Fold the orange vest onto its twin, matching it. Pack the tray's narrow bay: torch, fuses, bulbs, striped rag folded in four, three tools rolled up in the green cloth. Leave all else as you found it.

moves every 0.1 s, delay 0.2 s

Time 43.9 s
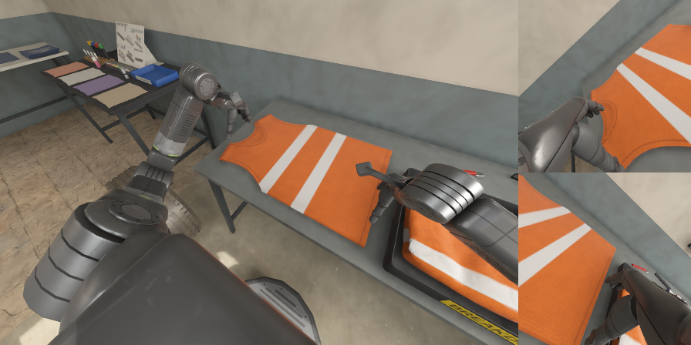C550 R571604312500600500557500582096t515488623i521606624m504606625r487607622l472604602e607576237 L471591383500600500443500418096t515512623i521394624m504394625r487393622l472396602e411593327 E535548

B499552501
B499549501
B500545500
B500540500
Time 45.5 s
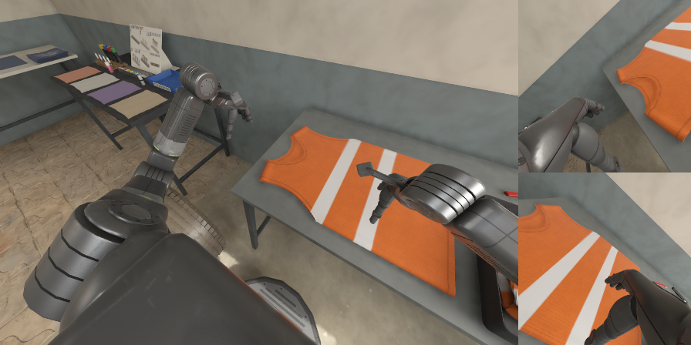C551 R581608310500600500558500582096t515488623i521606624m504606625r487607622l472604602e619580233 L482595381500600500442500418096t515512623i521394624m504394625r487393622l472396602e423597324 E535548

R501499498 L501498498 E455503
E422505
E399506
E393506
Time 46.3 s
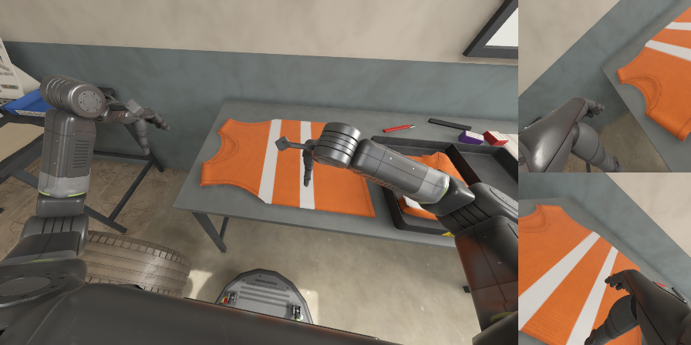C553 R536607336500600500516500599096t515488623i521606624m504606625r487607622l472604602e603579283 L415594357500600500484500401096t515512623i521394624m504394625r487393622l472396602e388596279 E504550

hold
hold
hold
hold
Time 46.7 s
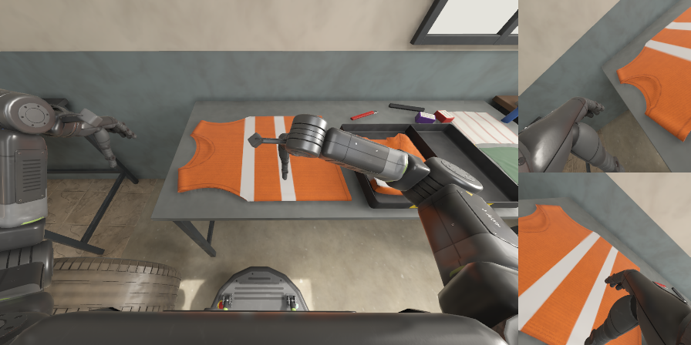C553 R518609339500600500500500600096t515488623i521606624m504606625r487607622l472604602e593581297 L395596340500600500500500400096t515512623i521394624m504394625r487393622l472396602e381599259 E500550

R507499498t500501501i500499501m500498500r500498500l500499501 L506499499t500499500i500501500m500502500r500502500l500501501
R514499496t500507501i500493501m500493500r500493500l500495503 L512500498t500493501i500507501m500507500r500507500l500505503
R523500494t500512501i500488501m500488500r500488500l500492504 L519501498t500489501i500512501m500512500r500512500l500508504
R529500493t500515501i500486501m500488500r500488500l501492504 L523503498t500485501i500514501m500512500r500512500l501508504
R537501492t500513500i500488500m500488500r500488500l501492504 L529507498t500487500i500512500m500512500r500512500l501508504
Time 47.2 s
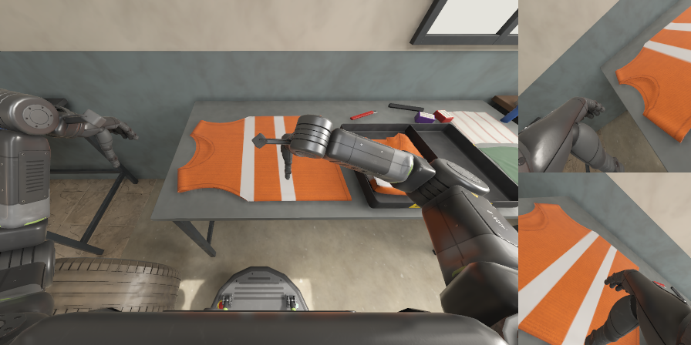C553 R521609338500600500500500600093t515493624i521600625m504601625r488601622l472601604e596581296 L398597340500600500500500400093t515507624i521400625m504399625r488398622l472399604e381599259 E500550

R544502491t500512500i500489500m500488500r500488500l500492503 L534510497t500488500i500511500m500512500r500512500l500508503
R547504489t500506500i500492500m500489500r500490500l500490502 L537514496t500498500i500499500m500501500r500506500l500507502
R547505489t500505500m500495500r500495500e539489462 L536517496t500486500i500506500m500503500r500506500l500508501
R546507489t500504500i500499500m500499500r500497500l500495500e537487459 L534521497t500498500i500502500m500503500r500502500l500502500
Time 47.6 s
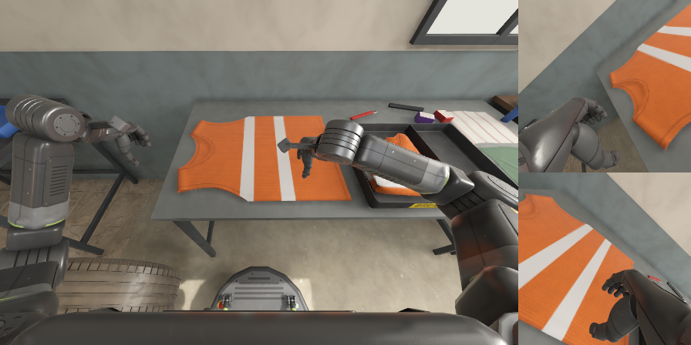C553 R538611335500600500500500600058t515510624i521583626m504583625r488584622l472588609e612580284 L411601339500600500500500400061t515491624i521415626m504414625r488415622l472411609e386603262 E500550

R545509490t501518498i500492499m500497499r500499500e534486457 L532525497t500498500i500503500m500505500r500503500l500503500
R544512490t500501500i500499500m500499500 L530530497t500499500i500501500m500501500
R543516491500501500500i500501500m500499500 L528534497t501480497i500510499m500504499
R537523492 L522537497t500501500i500502500m500502500
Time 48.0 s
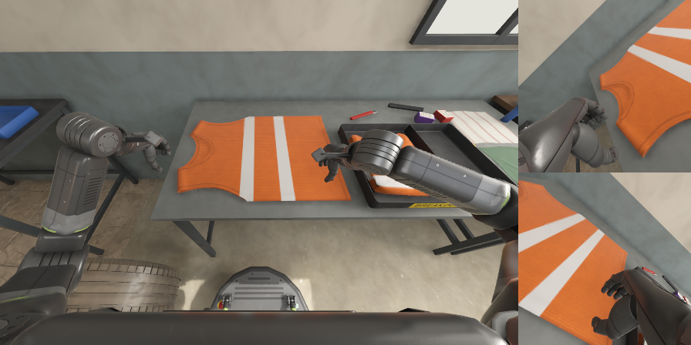C553 R556615331500600500500500600042t516521624i521577625m504580625r488581622l472583609e625574267 L424611338500600500500500400054t515486625i521418626m504417625r488418622l472416609e391610261 E500550

R531531493 L516539498t500506500i500499500m500502500
R522533495 L511536499
R514530497 L506529499
R509523498 L503521499
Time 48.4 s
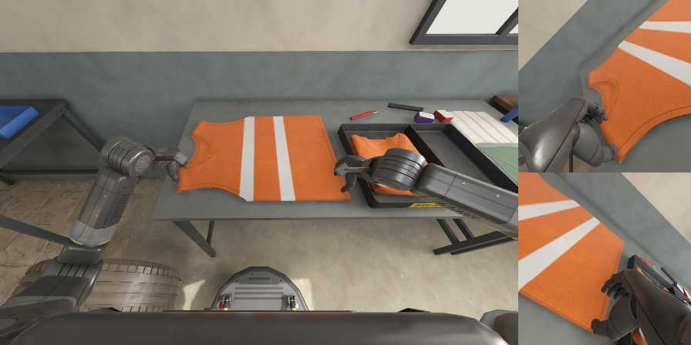C553 R568624329500600500501500600051t515514624i521580626m504580625r488581622l472583609e630572256 L431625338500600500500500400050t515484624i521420626m504419625r488419622l472417609e394615257 E500550

R505517498 L502515499
R503509499 L501508500
L500503500
hold
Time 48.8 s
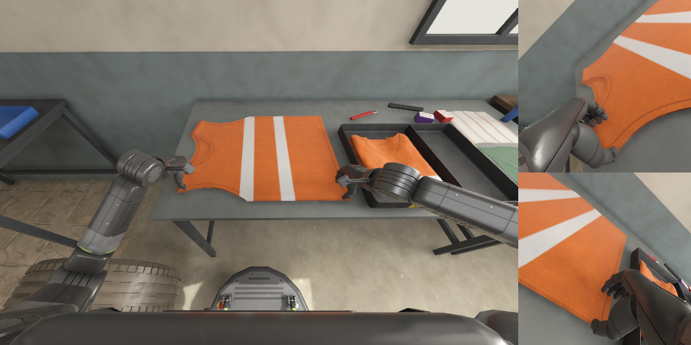C553 R572634328500600500501500600051t515514624i521580626m504580625r488581622l472583609e631572252 L432633337500600500500500400052t515486624i521420626m504420625r488419622l472417609e396618252 E500550

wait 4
R499498500 L499499500
hold
hold
hold
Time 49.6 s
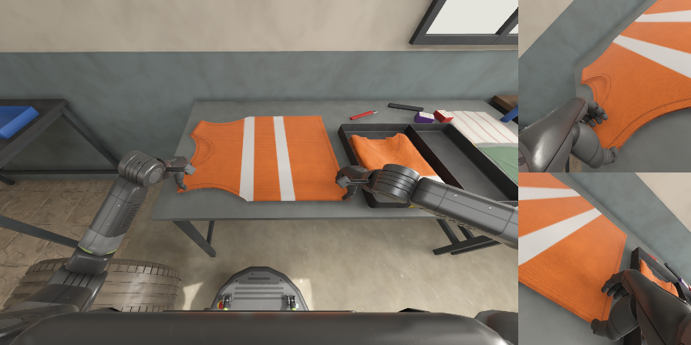C553 R572634328500600500501500600051t515514624i521580626m504580625r488581622l472583609e631572252 L432633337500600500500500400052t515486624i521420626m504420625r488419622l472417609e396618252 E500550

hold
R500503499 L499503500
R500508499 L498508501
R501510498 L498511500500501500500
R501510498500499500500 L498510500
R501508499 L499507500
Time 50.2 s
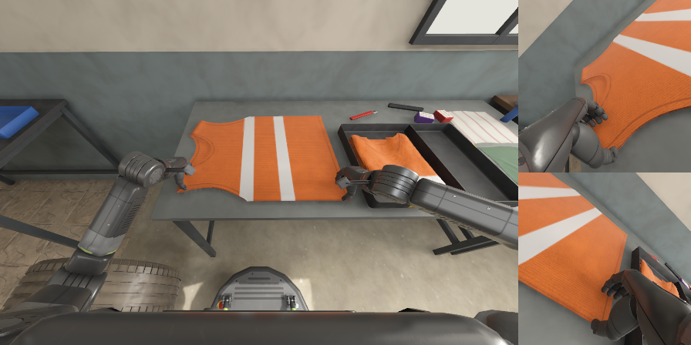C553 R572635328500600500501500600051t515514624i521580626m504580625r488581622l472583609e631573252 L432635338500600500500500400052t515486624i521420626m504420625r488419622l472417609e396618251 E500550

R500505500 L499505500
R500503500 L500504500
R500503500 L500504500
L500504500500500500500
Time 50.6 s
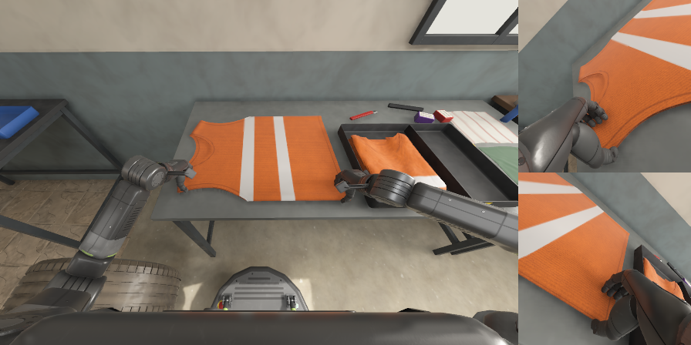C553 R572638327500600500500500600051t515514624i521580625m504580625r488581622l472583609e631574252 L431638338500600500499500400052t515486624i521420626m504420625r488419622l472417609e396619249 E500550

hold
R500503499i500501500m500501501
hold
R500503500
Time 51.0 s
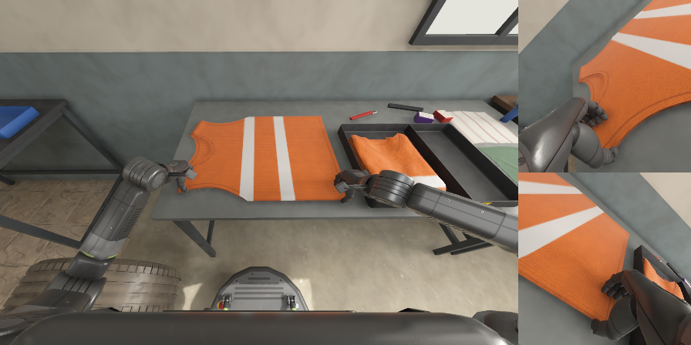C553 R571639328500600501501499600051t515514624i521580625m504580625r488581622l472583609e629575252 L431639339500600501498501400052t515486624i521420625m504420625r488419622l472417609e395620251 E500550

Li500499500
Lm500499501
Ri500501500 Lt500501500
hold
Rm500502501
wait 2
Rt500505500i500496500m500495500r500495500l500496500 Lt500495500i500505500m500505500r500505500l500504500
Ri500495500 L499504500
Rt500505500m500495500r500495500l500496500 Lt500495500i500505500m500505500r500505500l500504500
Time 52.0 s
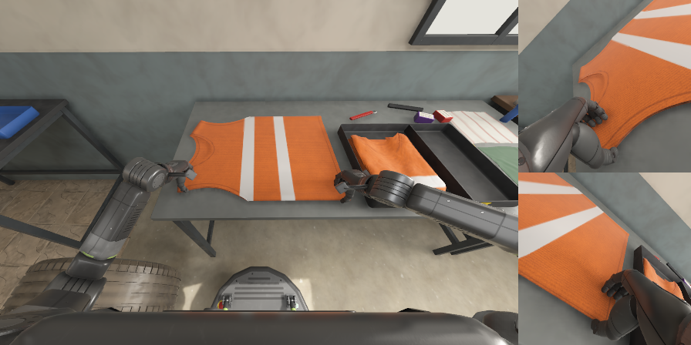C553 R571639328500600501501499600050t515515624i521579625m504579625r488580622l472582609e629575252 L431639339500600501498501400051t515486624i521420625m504420625r488420622l472418609e395620251 E500550

Rt500504500i500495500m500495500r500495500l500496500 Lt500496500i500505500m500505500r500505500l500504500
R499504498t500504500i500495500m500495500r500495500l500496500 L500503499t500496500i500505500m500505500r500505500l500504500
Rt500504500m500495500r500495500l500495500 Lt500496500i500505500m500505500r500505500l500504500
Rt500504500i500495500m500495500r500495500l500495500 Lt500496500i500505500m500505500r500505500l500504500
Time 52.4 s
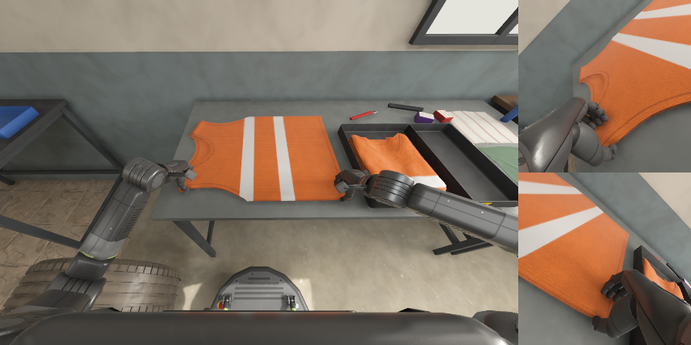C553 R571639328500600501501499600040t515520624i521575625m504574625r488574622l472577609e629575251 L431639339500600502498502400041t515481624i521425625m504425625r488426622l472423609e394620250 E500550

R500503498t500504500r500495500l500495500 Lt500496500i500505500m500505500r500505500l500504500
Rt500504500i500495500m500496500r500495500l500495500 Lt500496500i500505500m500504500r500505500l500505500
Rt500505500i500495500m500496500r500495500l500495500 Lt500496500i500505500m500504500r500505500l500505500
Rt500505500i500495500m500496500r500495500l500495500 Lt500496500i500505500m500504500r500505500l500505500
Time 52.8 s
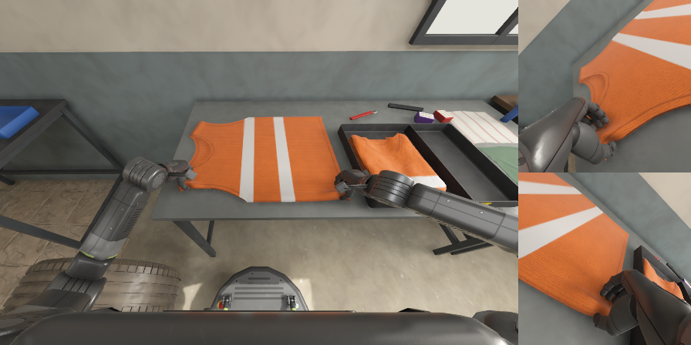C553 R571639328500600501501499600030t515525625i521570625m504569625r488567622l472569609e629575251 L431639339500600501498501400031t515476624i521430625m504431625r488433622l472429609e395620250 E500550

Rt500505500i500495500m500496500r500494500l500495500 L499504499t500496500i500506500m500504500r500505500l500506500
Rt500505500i500495500m500496501r500494500l500494500 Lt499495500i500506500m500504500r500505500l500506500
Rt500505500i500495500m500496501r500494500l500494500 Lt499495500i500506500m500504501r500506500l500506500
Rt500505500i500494500m500495500r500494500l500494500 Lt500495500i500507500m500504501r500506500l500506500
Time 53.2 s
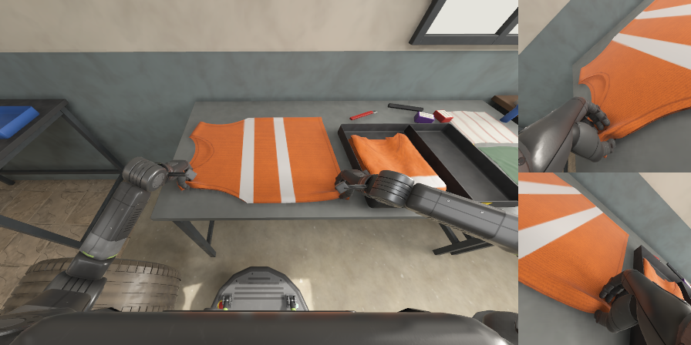C553 R571639328500600501501499600020t515530625i521566626m504565625r488561622l472564609e629575252 L431639339500600501498501400023t516472624i521435626m504435625r488438622l472435610e395620250 E500550

Rt499505500i500494500m500495500r500494500l501494500 L500503499t500495500i500507499m500505500r500506500l500506500
Rt499506500i500493500m500495500r500494499l501494500 Lt500495500i500508499m500505500r500506500l501506500
Rt500507499i500493499m500495500r500494499l500494500 Lt500494500i500507500m500505500r500506499l501506500
Rt500509499i500497499m500494500r500494500l500494500 Lt500493500i500507500m500505500r500506499l500506500
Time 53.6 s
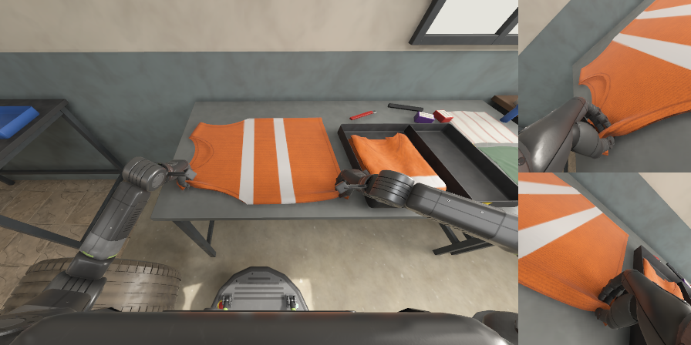C553 R571639328500600501501499600012t515534625i521561626m504560626r488554622l472556609e629575252 L431639339500600501498501400012t515468625i521441626m504440625r487445622l472443610e395620250 E500550

Rt500504499m500494500 Lt500491499i500502499m500506500r500505499l500505500
Rt500506498i500496499m500498499r500501500l500501500 Lt500496498m500507499
Rt502524491i499487496m500494497r500502499 Lt500492498i500504499m500502499
Rt505540480i498478491m500490494 L499504499t502475491i499516495m500506496
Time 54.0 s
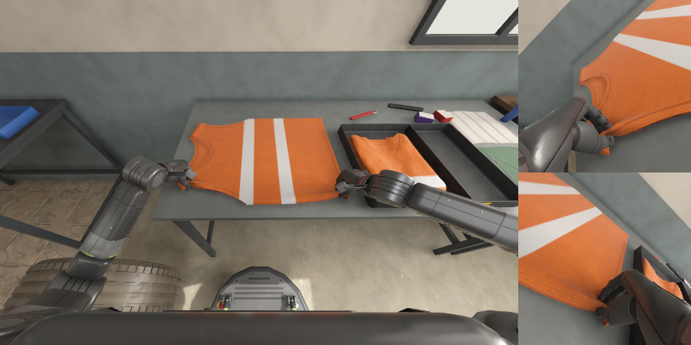C553 R571639328500600501501499600008t515535626i521559626m504557626r487549622l472550610e629575252 L431639339500600501498501400008t515467626i521443626m504444627r487452621l472450610e395620251 E500550

R500503498t507548470i498473487m501486493 Lt504459481i498524490m501510494
L499503499t507450470i497529485m501514493
hold
Rt507545471
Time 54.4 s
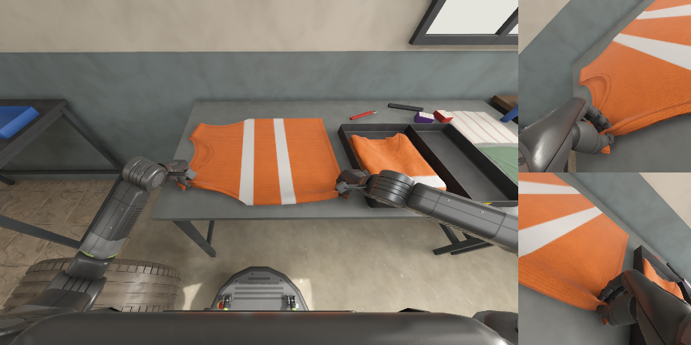C553 R571639328500600501501499600003t515539624i521557626m504558625r487551621l472552610e629575252 L431639339500600501498501400004t516463625i521445627m504444626r487452621l472451610e395619251 E500550

Rr500499500 Li497530485
R500504499 L499504499t506452470m500515492
Rm500485493
hold
R500503499i498473487 L499503500i497531484
hold
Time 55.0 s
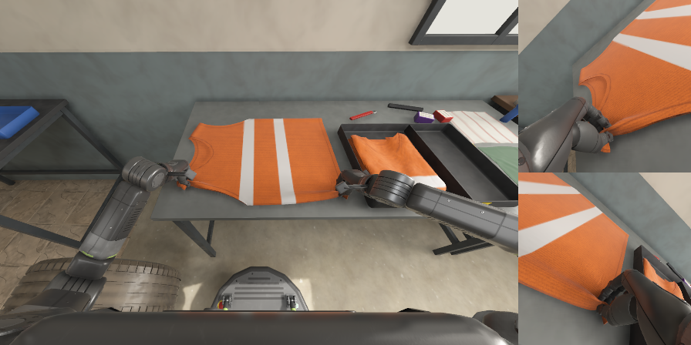C553 R571639328500600501501499600002t515540624i521557626m504558625r487550622l472552610e629575252 L431639339500600501498501400002t515461625i521444627m502445625r487453621l472451610e395619251 E500550

Rt507545471
R500504499l501499500 Lt507452470
Rt507546471 L499504500
Li497532484
R500503499r500499500
L499503500
Lm504514493
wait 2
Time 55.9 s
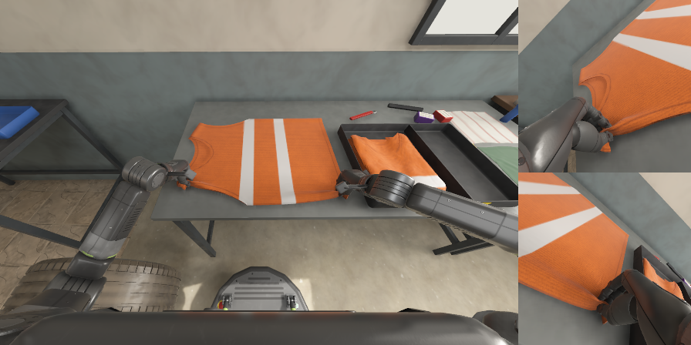C553 R571639328500600501501499600002t515540624i521557626m503557625r487549622l473551610e629575252 L431639339500600501498501400001t515461625i521444627m501446625r487453621l472451610e394619251 E500550

hold
hold
hold
R500504499
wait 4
R500500500 L500500500
R500495500500501500500 L500496501
R500489501 L500489502500499500500
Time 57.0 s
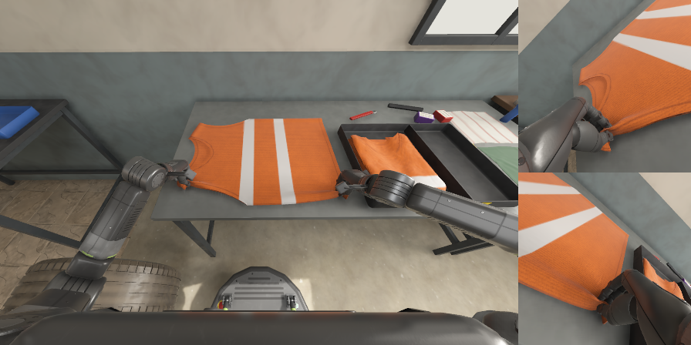C553 R571639328500600501501499600002t515540624i521557626m503557625r487549622l473551610e629574252 L431639339500600501498501400001t516460625i521444627m503445626r487453621l472451610e394619251 E500550

R500483503 L500483503501499500500
R500476504501500500500 L500477503502500500500
R500472505502500500500 L499473504502500500500
R499471506503500500500 L499471506502500500500
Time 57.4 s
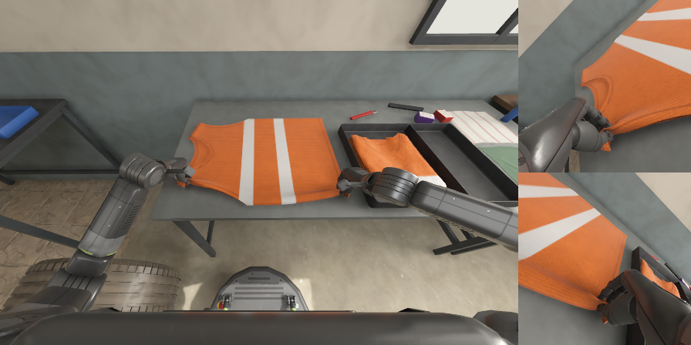C553 R572634328500600501501499600001t515541624i522557626m502557625r487549622l473551610e631573251 L432634338500600501500501400001t516460625i522444627m503445626r487453621l472451610e396618251 E500550

R500471507503501500500 L500471507503500500500
R500471508504500500500i497472486 L500471508504500500500
R500471509504500500500 L500471508504500500500
R500472509505500499500i497472486 L499472510505500500500
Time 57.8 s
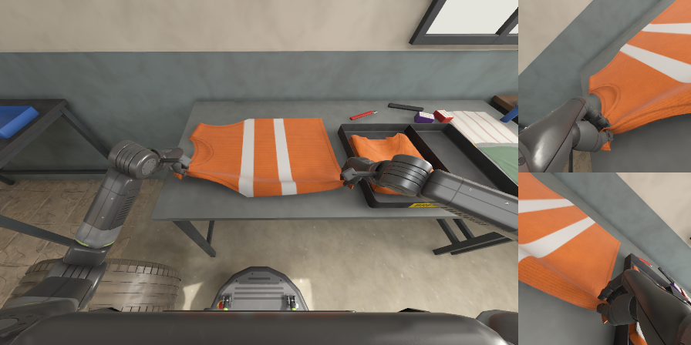C553 R572624330500600505501495600001t515541624i522557626m502557626r487549622l473551610e632570252 L432624341500600505500505400000t516460625i522444627m503445626r487453621l472451610e395616257 E500550

R499473510505500500500m502485493 L499473510505500500500
R500476510505500500500 L499476510505500500500
R500480509504500500500 L500480509504500500500
R500485506504500500500 L500486507503500500500
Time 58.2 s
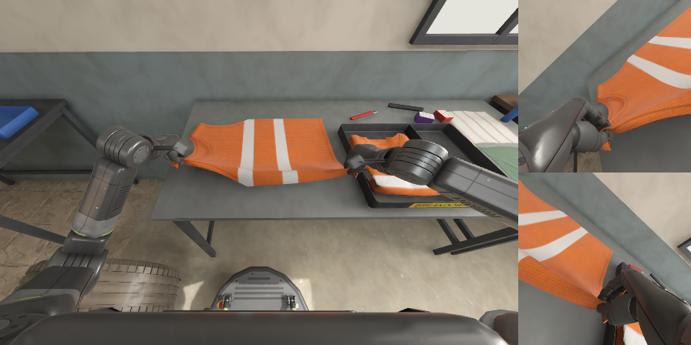C553 R572613334500599511501489599001t516541624i522557626m502557626r487549622l473551610e632568252 L432613345500599511500511401000t516460625i522444627m503445626r487453621l472451610e395613263 E500550

R499489505 L499490505503500500500
R499494502i497471486 L499494502
hold
hold
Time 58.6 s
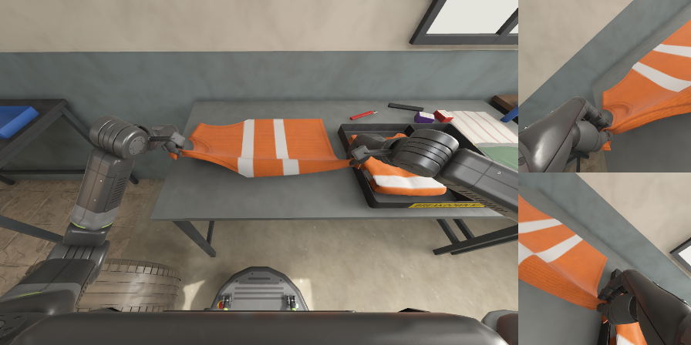C553 R572606338500599516501484599001t516541624i522558626m501557626r487549622l473551610e632567253 L432606348500599516499516401000t516459625i522444627m503445626r487453621l472451610e396611266 E500550

Rr500499500l500499500
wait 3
R501499499
hold
R500499499
hold
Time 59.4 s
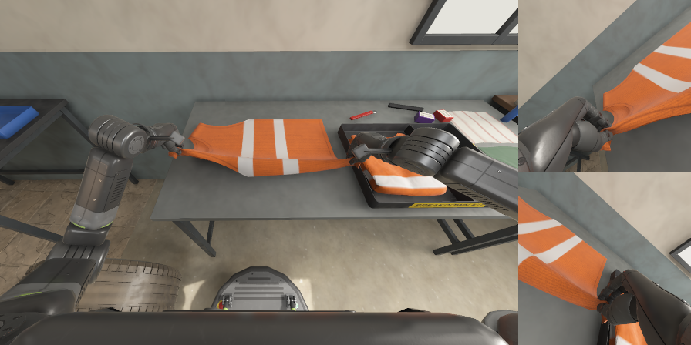C553 R572606338500599516501484599001t516542624i522558627m501557626r487549622l473550610e632567253 L432606348500599517500517401000t516459625i522444627m503445626r487453621l472451610e396611266 E500550

hold
hold
hold
hold
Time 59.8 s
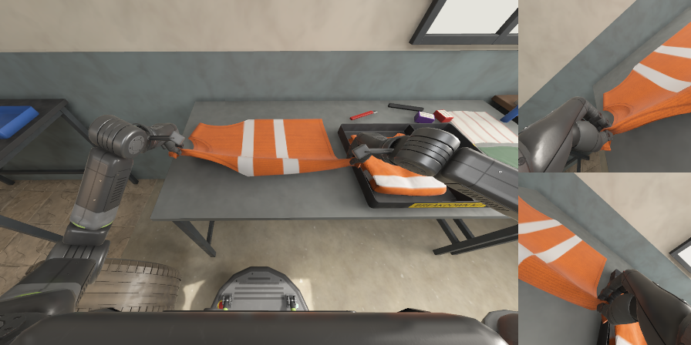C553 R572606338500599516501484599001t516542624i522558627m501557626r487549622l473550610e632567253 L432606348500599517500517401000t516459625i522444627m503445626r487453621l472451610e396611266 E500550

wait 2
R500495500502500500500 L499495500501500500500
R500491501503500500500 L499491501502500500500
R499485502504501500500 L499485501504500500500
R499480502505501499500 L499481501505500500500
R499475502507500499500 L499475502507500500500
R499471502508500500500t507545472m504485493 L499471502508500500500
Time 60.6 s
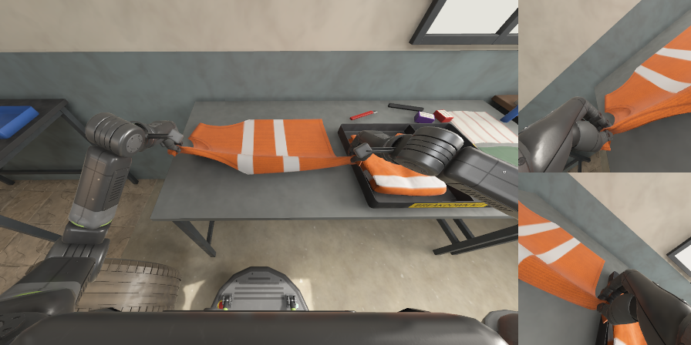C553 R572603338500598519501481598001t516542624i522558627m501557626r487549622l473550610e632567253 L432603349500598519499519402000t516459625i522443627m503445626r487453621l472451610e396610267 E500550

R499469502508500500500 L499468501509500500500t506454471
R499468502508500500500m502484492 L499468500508500500500
R499468501509500500500t505544471 L499468500508500500500
R499468500509500500500 L498469500508500499500
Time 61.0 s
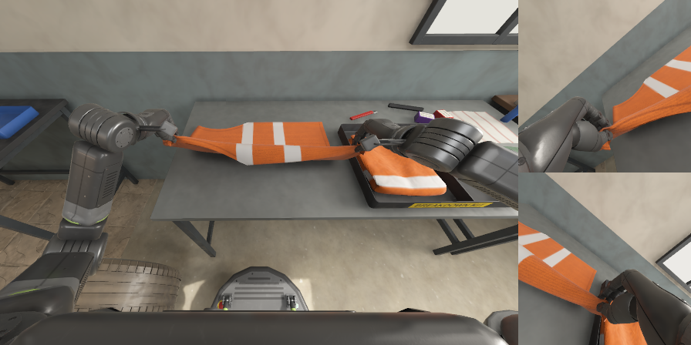C553 R572591340500595530501470595001t517542624i522558627m505558627r487549622l473550610e633564252 L431591350500595531499531405000t516459624i522443627m503445626r487453621l472451610e395607271 E500550

R498469500508500500500t506544471i497469485 L499469499509500499500
R499468500508500500500 L499469499509500500500
R499469499508500500500e501490498 L499469499508500500500
R499468499508500500500e501492499 L499468498508500500500
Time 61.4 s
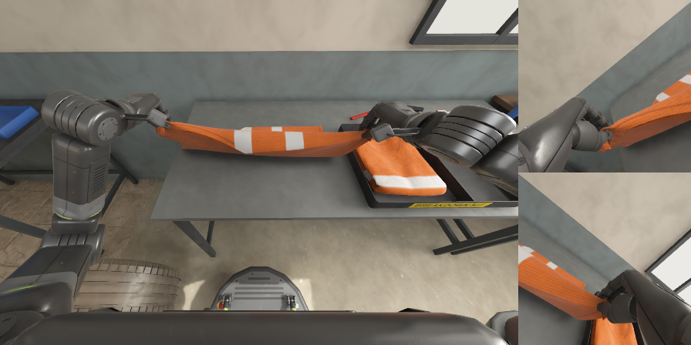C553 R571579341500591541501459591000t516543624i522559627m502557627r487548622l473550610e633562252 L431578351500591542500542409000t516458624i522443627m503445626r487453621l472451610e395604274 E500550

R499469498508500500500e501494499 L499469497508500500500m502516492
R499469497508500500500 L499469497508500500500
R499468496508500500500 L499469496508500500500
R499468495508500500500 L499468495508500500500
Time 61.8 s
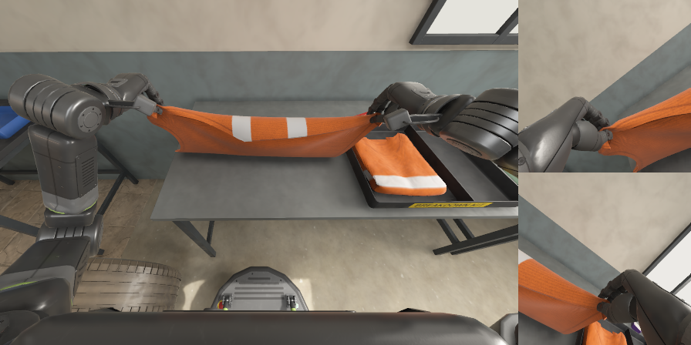C553 R571568341500587550501450587000t516543624i522559627m502557627r487548622l473550610e633560251 L431568351500587550500550413000t516458624i522443627m503445626r487453621l472451610e394601277 E500550

R499469494508500500500 L498469493508500500500
R499470493508500500500 L498470492507500500500i496534483
R499470493507500500500r500499500 L499470491507500500500
R499470492507500500500 L499470491507500500500
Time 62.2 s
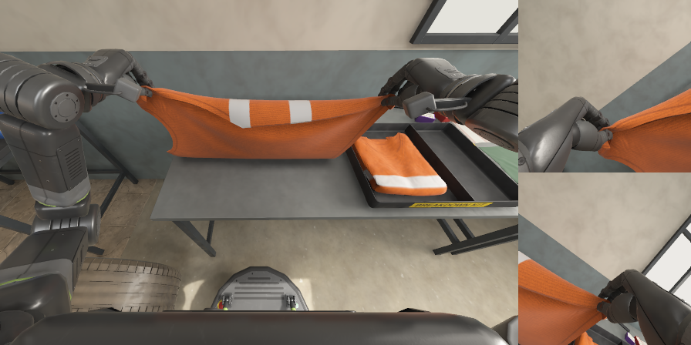C553 R571555340500581559501441581000t516544624i522560627m502558627r487548622l473550610e634558251 L431555349500581559500559419000t516458624i522443627m503445626r487453621l472451610e394597281 E500550

R499470492507500500500 L499470490507500500500
R499470491508500499500 L499470489507500500500
R499470490508500500500m503483491 L499470489507500500500
R499470490507500500500 L499470489508500499500
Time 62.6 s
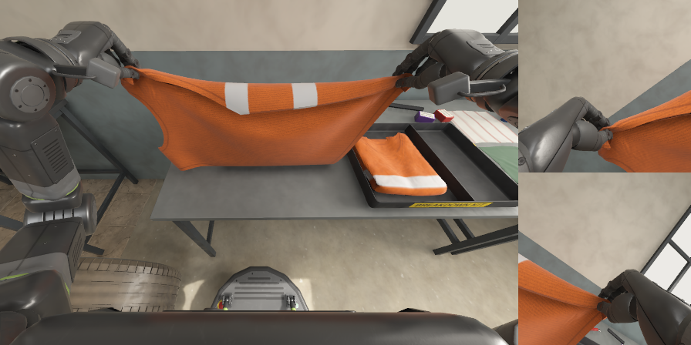C553 R571543337500575566501434575000t516544624i522560627m502558627r487548622l473550610e634556251 L431543346500575567499567425000t516458624i522443627m503445626r487453621l472451610e394591285 E500550

R500470489507501500500t506543472 L499471488508500499500
R500471489507501500500i497467484m505485492l500499500 L500471488507500500500
R499471487507500500500 L499471487507500500500
R499472486507500500500e501493498 L499473486506500500500
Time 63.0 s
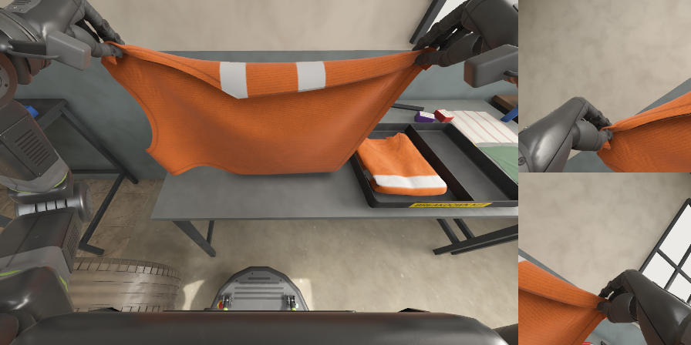C553 R571530333501567574501426567000t516544624i522560628m500556626r487548622l473550610e633554252 L430530341500567575500575433000t516458624i522443628m503445626r487453621l472451610e393584289 E500550

R499476487506500500500t505543472 L499476487506500500500
R500480488505500500500 L500479488505500500500
R500485491 L500485491504500500500
R500489493502500500500m501483491 L500489493
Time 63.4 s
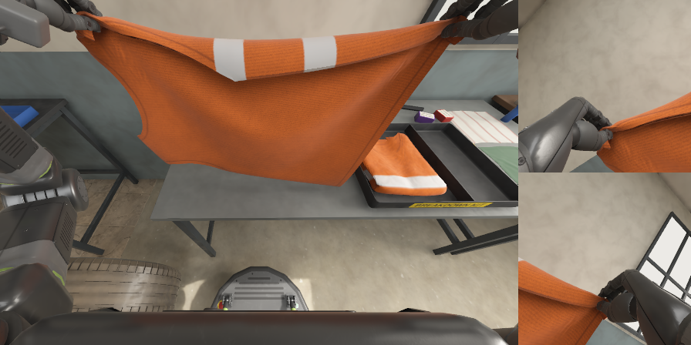C553 R571521329501561579501421561000t518545624i523560628m504557627r487548622l473549610e633552251 L430520337500561579500579439000t516458624i522443628m503445626r487453621l472451610e393579291 E500550

R499493497502500500500
hold
hold
L499499500
